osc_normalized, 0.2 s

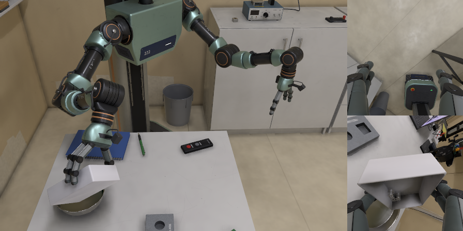R 543 -674 887, 33 -63 -70, -2 -75 66, 97, tips 0 -59 146, 12 54 147, -12 56 147. L 656 237 732, 0 0 -100, 0 -100 0, 126, tips 0 75 145, 12 -74 147, -12 -74 147. Camera 1080 -928 1488, -55 60 -58, 73 68 0

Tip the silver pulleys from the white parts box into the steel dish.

[-0.053, -0.037, 0.017, -0.027, -0.133, -0.132, -0.30, 0.000, 0.000, 0.000, 0.000, 0.000, 0.000, 0.000, 0.000, 0.000, 0.000, 0.000, 0.000, 0.000, 0.000, 0.000, -1.00, 0.000, 0.000, 0.000, 0.000, 0.000, 0.000, 0.000, 0.000, 0.000]
